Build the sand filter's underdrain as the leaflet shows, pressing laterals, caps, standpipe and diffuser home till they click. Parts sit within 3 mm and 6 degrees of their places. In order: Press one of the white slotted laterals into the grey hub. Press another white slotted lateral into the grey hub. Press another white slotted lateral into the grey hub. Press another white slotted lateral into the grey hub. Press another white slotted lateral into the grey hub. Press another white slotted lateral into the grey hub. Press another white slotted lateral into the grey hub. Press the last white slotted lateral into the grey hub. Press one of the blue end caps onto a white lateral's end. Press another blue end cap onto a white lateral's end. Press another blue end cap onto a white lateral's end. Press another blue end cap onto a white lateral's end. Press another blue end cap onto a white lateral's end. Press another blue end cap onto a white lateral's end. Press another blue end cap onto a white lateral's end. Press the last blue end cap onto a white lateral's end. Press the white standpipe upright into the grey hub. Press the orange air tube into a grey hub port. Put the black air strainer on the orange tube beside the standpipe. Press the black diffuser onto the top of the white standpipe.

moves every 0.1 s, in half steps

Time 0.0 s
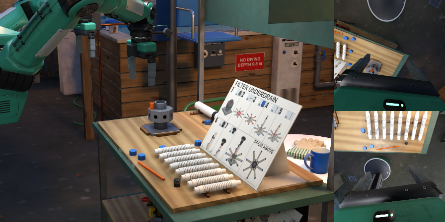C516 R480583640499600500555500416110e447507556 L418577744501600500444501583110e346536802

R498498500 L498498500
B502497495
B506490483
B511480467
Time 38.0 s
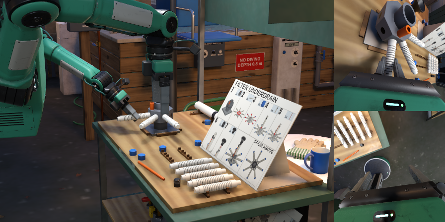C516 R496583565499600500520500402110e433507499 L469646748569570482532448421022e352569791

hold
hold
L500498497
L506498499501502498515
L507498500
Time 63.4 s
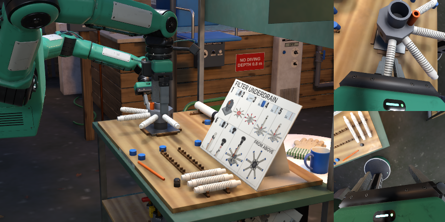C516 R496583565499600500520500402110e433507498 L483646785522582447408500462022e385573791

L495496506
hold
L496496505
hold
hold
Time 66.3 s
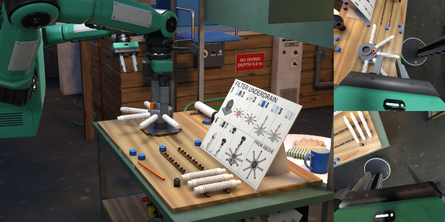C516 R496583565499600500520500402110e434507498 L461598760522582447407500462038e357565791

L498498499
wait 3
L498498496
L499498494
hold
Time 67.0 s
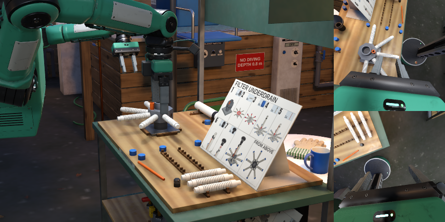C516 R496583565499600500520500402110e434507498 L461598760522582447407500462038e357565791

hold
hold
B500501498
B501504490
B502509479
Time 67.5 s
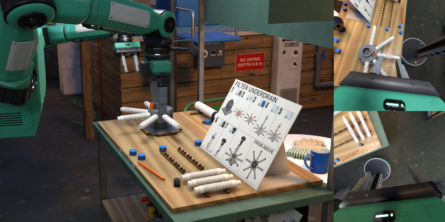C516 R494583563499600500518500402110e432507498 L464598759521582446407500464038e359565792

B503515468
B504521458
B505525448
B506529440
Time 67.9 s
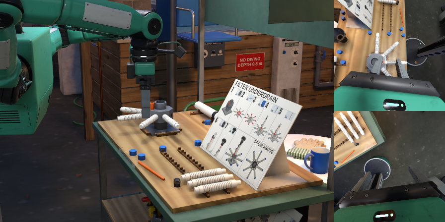C516 R484583556499600500504500400110e416507500 L481598754513582444403500477038e379565800

B507532433
B508534427
B509536423
B509537422
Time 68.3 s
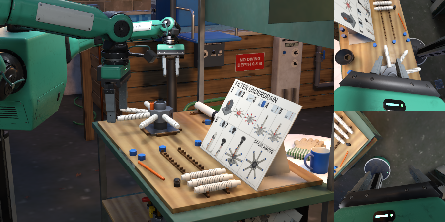C516 R467583546499600501482500402110e389507507 L507598741500582442400500499038e417565808

B509537422
B509536423
B508535426
B507532432
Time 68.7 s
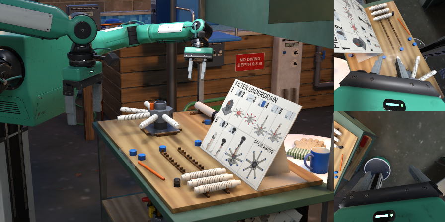C516 R447583542500600501460500408110e362507521 L531598722487582444402500522038e458565808

B507529438
B506526447
B504521456
B503516466
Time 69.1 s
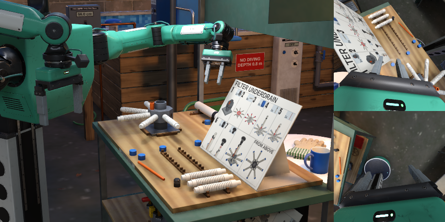C516 R435583541500600501448500414110e345507534 L543598708480582446406500535038e487565801

B502511477
B501506489
hold
hold
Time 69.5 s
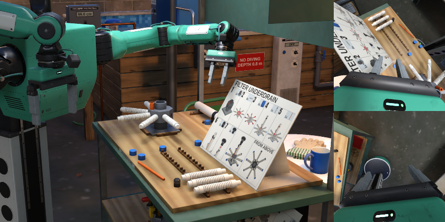C516 R431583541500600501445500417110e340507538 L546598703477582447408500539038e494565799

L496498488502496500500
L495500476504488499500
L492500457508478501500
L489502437512466502500
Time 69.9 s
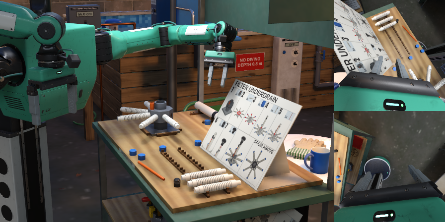C516 R431583541500600501445500417110e341507538 L545598698482583448405498530038e496565798

L486506413517454504500
L484508395519442504500
L482512385519434505500
L480518386517428506500e575482411
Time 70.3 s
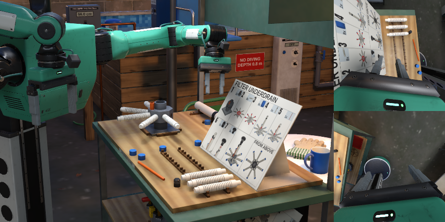C516 R431583541500600501445500417110e341507538 L542601677498590455401493490038e508564786

L481524390515426506500
L480528396513424506500
L479538402511422507500
L480546410508422503500
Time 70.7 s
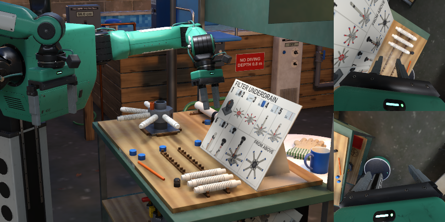C516 R431583541500600501445500417110e341507538 L538609651517594471427492432038e523561763

L479558420506420499500e548502376
L476570431503420495500e538508380
L474580441503420490500
L471586449502422488500
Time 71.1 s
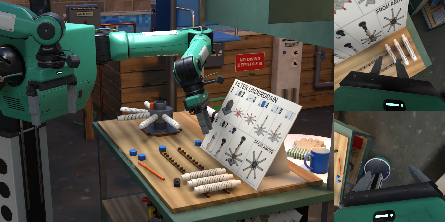C516 R431583541500600501445500417110e341507538 L534623637531594486470496405038e532563737

L470592460502424486500
L474592469504430483500
L475580479506440485500e494550396
L480562485504452487500e491538418
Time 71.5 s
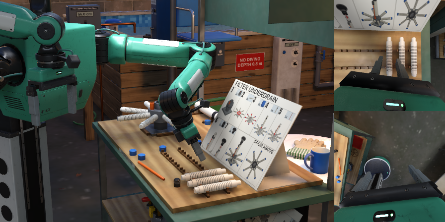C516 R431583540500600501445500417110e341507538 L527644629542590511525500403038e532574712

L485542492503468492500
L490526497501482496500
L496508501502492498500
L498502502
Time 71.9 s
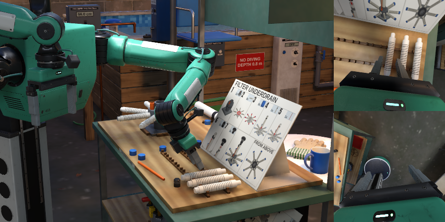C516 R431583541500600501445500417110e340507538 L526649628544588517537500407038e531578704

hold
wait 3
L501498506
hold
L501500504
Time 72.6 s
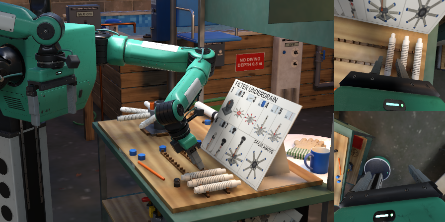C516 R431583541500600501445500417110e340507538 L526649628544588517537500407038e531578704

hold
hold
L502504502
L505512503
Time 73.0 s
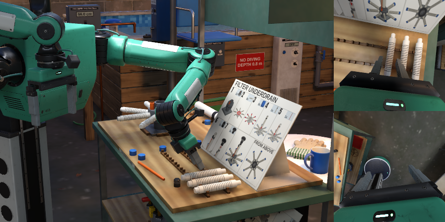C516 R431583541500600501445500417110e340507538 L526650628544588517537500407038e531578704

L509524505498498500500
L515532506
L517536508
L515534508
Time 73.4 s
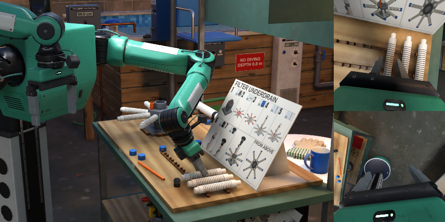C516 R431583541500600501445500417110e340507538 L529656629543589517538500407038e531582705

L511526509
L509516507
hold
hold
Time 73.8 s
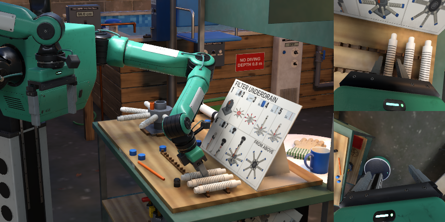C516 R431583541500600501445500417110e340507538 L531661630543589517538500407038e530584706

L498498502500500500462
hold
hold
hold
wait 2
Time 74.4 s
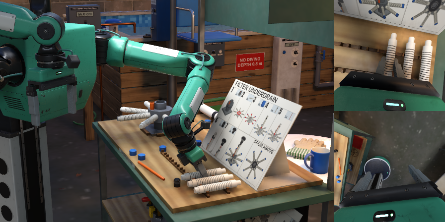C516 R431583541500600501445500417110e340507538 L531661630543589517538500407022e530584706

L498490502
L498476502
L499456504500502500500
L497440510498504502500
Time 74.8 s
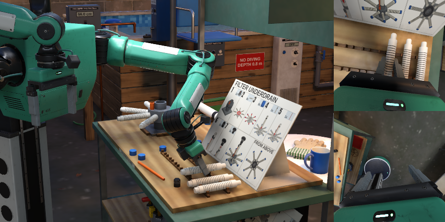C516 R431583541500600501445500417110e340507538 L531656630543588517537500407022e531581707

L492436527495512511500e511458551
L484442549493522519500
L475440572490532528500
L470436589489540536500
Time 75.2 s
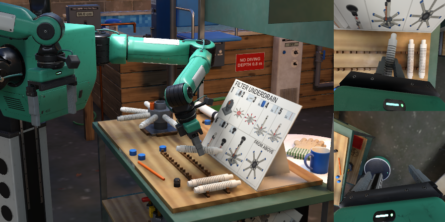C516 R431583540500600501445501417110e340507538 L527641642531595504518498402022e533573725

L465434600489546540500
L464434604492548542500
L467438610497546539500
L471444615501548534500
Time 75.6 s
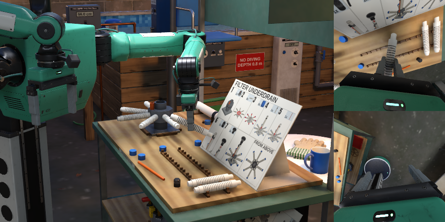C516 R431583541500600501445500417110e340507538 L520628665503600494484494401022e526568757

L476456622504548526500
L483468627504548518500
L492480632505548509500
L498490633505548503500
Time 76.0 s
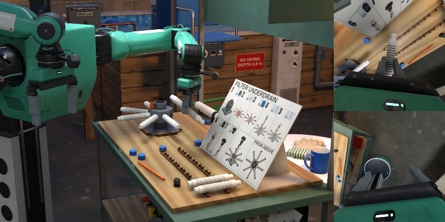C516 R431583541500600501445500417110e341507538 L518622692491600498451494413022e511566782

L502502633504546497500
L508510632501544492500
L512516632498544488500
Re506498499 L511518628494544487500e370502582
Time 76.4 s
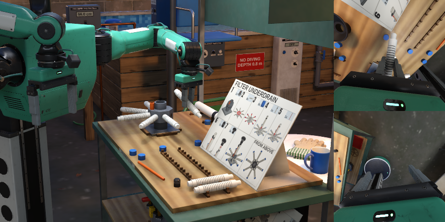C516 R431583541500600501445500417110e341507538 L520624720498600499425498434022e488566804

L511518626492542485500e362504571
L511518624492542485500e361502559
L511520626492542487500e365502545
L511518624490542489500e377504531
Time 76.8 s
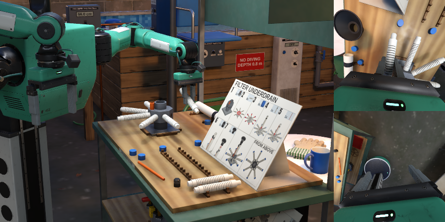C516 R431583541500600501445500417110e341507538 L523629747507599492408503460022e458567817

L509520622486542490500e388506519
L504520621485544492500e405510511
L492524620483546496500e422514505
L481530616480546503500e444514502
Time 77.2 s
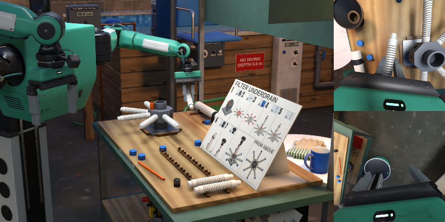C516 R431583541500600501445500417110e341507538 L523634773505597477400504492022e436569820

L462538606476548515500e474514500
L446540592475550524500e500506500
L438538567479546527500e516500500
L437532545484538528500e520500499
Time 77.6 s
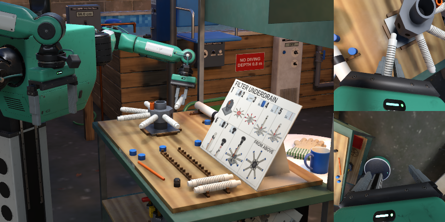C516 R431583541500600501445500417110e341508538 L514642790483592464403490523022e433571820

L451520523491526523500
L465514511496516515500
L478506505497510508500
L488502502499506504500
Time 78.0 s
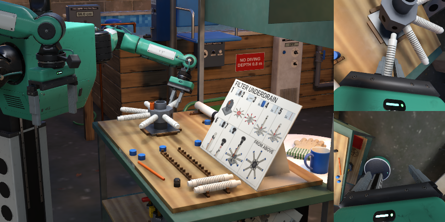C516 R431583541500600501445500417110e341506538 L506646794466586463409480537022e436570820

L494500499
L495498495
hold
hold
L498498498
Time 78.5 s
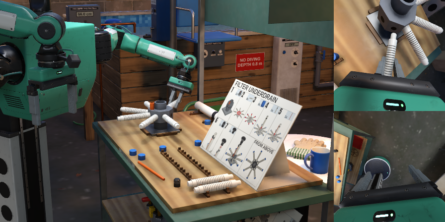C516 R431583541500600501445500417110e341506538 L506646793465586463410480538022e437570820

hold
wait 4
L495496497
hold
hold
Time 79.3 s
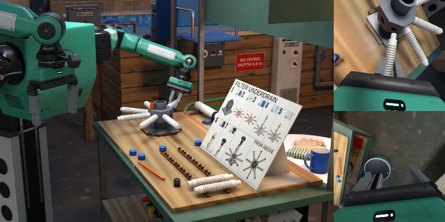C516 R431583541500600501445500417110e341506538 L505646793465586464410480538022e436570820

hold
L497502490
L495504480502502500500
L493502479
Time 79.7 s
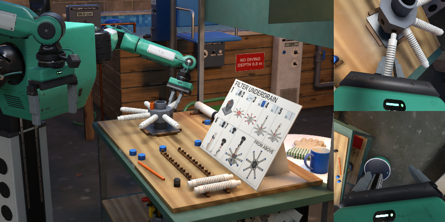C516 R431583541500600501445500417110e341506538 L505647791465587464410479538022e437570820

L492500483
L490498487
L492498487
L492498483
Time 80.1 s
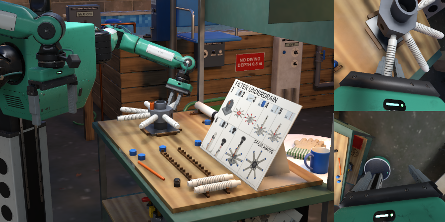C516 R431583541500600501445500417110e341506538 L504647787465587465410479538022e436569820

L489498477
L487500476e492508499
Re500500500 L485504476e494506499
L484506474e498500500
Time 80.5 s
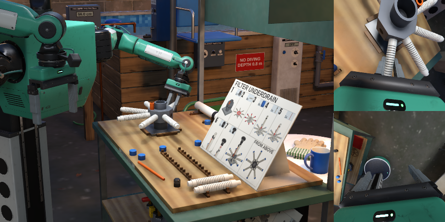C516 R432583542500600500445500417110e342506538 L503647785465587465410479538023e435569820

Le498504500
L490502485
L495498497
L498496502
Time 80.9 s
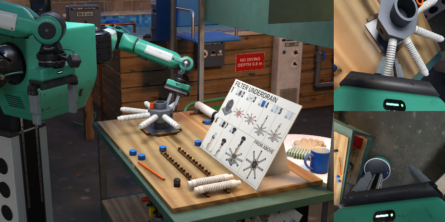C516 R432583541500600500445500417110e341507538 L503647785465587465410479538022e435569820

L501496504
L501496504
hold
hold
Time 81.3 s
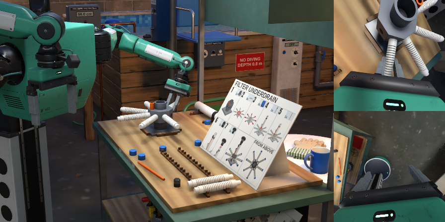C516 R431583541500600501445500417110e341506538 L503647785465587465410479538022e435569820

hold
L498498498
L495498495498500500515
L495498493
